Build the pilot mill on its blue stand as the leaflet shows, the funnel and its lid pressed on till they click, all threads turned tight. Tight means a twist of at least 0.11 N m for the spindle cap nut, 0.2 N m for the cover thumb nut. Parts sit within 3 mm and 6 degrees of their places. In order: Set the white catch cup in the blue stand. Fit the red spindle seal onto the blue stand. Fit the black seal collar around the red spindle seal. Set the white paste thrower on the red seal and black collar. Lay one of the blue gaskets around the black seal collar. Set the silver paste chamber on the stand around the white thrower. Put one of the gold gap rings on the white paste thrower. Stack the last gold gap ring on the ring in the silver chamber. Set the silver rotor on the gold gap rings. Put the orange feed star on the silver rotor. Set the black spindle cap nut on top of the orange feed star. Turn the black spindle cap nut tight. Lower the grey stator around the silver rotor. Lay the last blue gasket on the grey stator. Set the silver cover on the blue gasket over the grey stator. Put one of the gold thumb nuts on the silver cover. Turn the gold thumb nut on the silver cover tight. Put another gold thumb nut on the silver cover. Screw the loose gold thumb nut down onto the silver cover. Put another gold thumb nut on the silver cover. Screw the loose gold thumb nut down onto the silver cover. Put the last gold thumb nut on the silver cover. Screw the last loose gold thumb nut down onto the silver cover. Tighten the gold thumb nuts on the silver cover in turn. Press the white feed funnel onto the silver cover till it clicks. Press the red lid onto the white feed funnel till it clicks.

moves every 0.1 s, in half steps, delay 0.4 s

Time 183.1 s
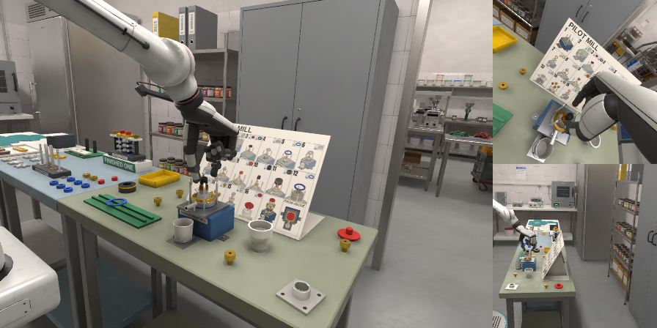C515 R475555427500600500557500582025t521533676i522599678m509562606r486557594l470555585e377451352

R500502500
R500502500
R500502500
hold
hold
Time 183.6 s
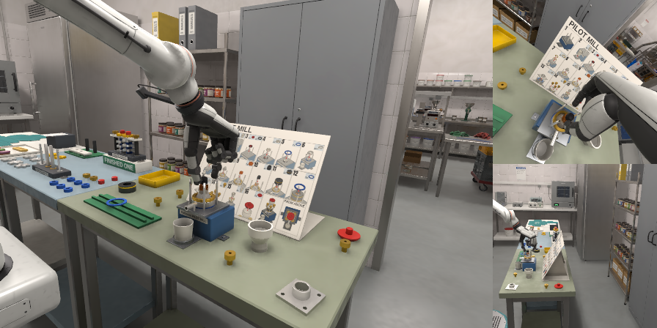C515 R475556428500600500557500582025t521533676i522599678m509562606r486557594l470555585e378451353

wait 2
R502500504
R504500512
R502500518
R498500522t500503500
R500498524t502506500
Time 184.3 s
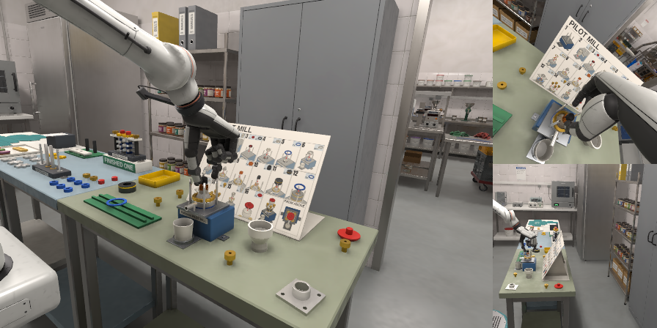C515 R475557428500600500557500582025t521533676i522599678m509562606r486557594l470555585e378451353

R504496524t502510499
R506486524t501513499
R506476524t499515498
R520472504t497514498
R532480482t498505499
